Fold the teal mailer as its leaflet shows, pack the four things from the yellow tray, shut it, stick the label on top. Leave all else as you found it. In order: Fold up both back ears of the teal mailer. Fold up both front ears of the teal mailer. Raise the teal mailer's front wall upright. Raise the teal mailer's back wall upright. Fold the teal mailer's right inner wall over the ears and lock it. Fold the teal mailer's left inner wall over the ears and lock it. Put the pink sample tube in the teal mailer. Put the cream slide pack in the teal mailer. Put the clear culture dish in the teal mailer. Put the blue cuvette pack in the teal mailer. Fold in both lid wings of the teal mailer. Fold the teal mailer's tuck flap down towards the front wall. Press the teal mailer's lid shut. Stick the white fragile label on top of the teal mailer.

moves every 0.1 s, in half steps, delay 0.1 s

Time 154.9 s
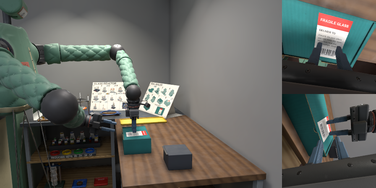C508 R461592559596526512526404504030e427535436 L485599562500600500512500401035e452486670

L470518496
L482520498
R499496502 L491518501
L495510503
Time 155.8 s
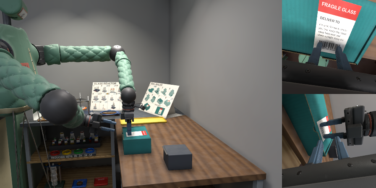C508 R461591555596527512526404504030e426534432 L480601562500600500512500401035e452486670

R492458401501500498539e438440406 L478426567500500500521e472460567
R496460404e431442408 L475446589e463474581
R497464413e429446416 L477456598499500502511e459480586
R498478449 L477462598e454482584
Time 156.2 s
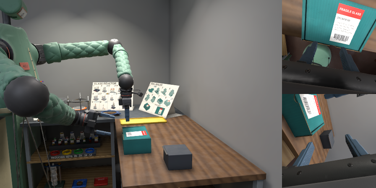C508 R460582533596526512526403503080e411520410 L476584575501600500512500401057e445475685

L475464597500500500512e450486583
R499498502 L475464597e447488579
L477466591e447488571
L483478558
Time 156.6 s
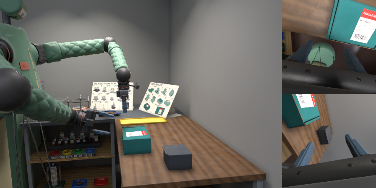C508 R460579526596526512526403504080e405516404 L471576596500600499512499401080e433470706

hold
L498496499
hold
hold
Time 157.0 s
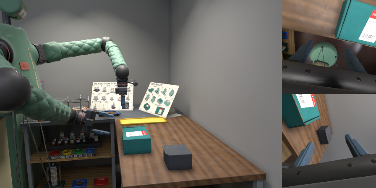C508 R460579526596526512526403504080e405516404 L469573603500600500512500401080e427469712

hold
hold
R497496501
hold
